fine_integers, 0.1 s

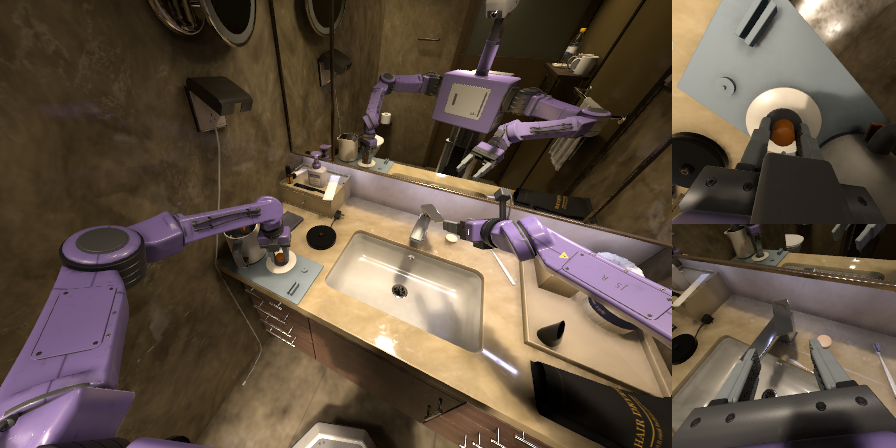R 649 -287 1028, 80 19 -57, 23 -97 0, 65. L 596 262 862, 0 0 -100, -20 98 0, 36. Base. Head 7 43. Camera 133 10 1473, 73 9 -68, 12 -99 0
64902,-28703,102809,-26753,-3182,-13905,6468,59605,26208,86219,-3086,31257,-15,3632,0,0,0,1229,7489

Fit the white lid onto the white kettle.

64868,-28725,102850,-26746,-3179,-13913,6468,59610,26222,86453,-11592,29194,-5,4132,1,-1,0,1202,7488
